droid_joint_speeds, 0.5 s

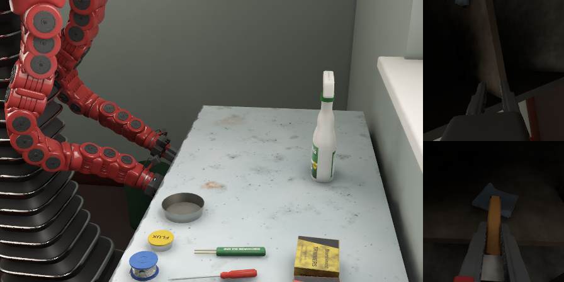R joints -35 -8 -4 24 -77 -12 -97, 470 -86 675, 90 -5 -44, -6 -100 0, 19. L joints 2 -13 12 26 -96 2 23, 410 173 676, 86 -18 -47, -46 10 -88, 20. Torso joints 675. Camera 801 -1465 1526, -16 90 -41, 99 17 -2

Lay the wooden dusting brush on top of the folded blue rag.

[0.21, 0.15, 0.21, -0.09, 0.72, 0.03, -0.39, 1.00, 0.00, 0.00, 0.00, 0.00, 0.00, 0.00, 0.00, 0.75, 0.000]
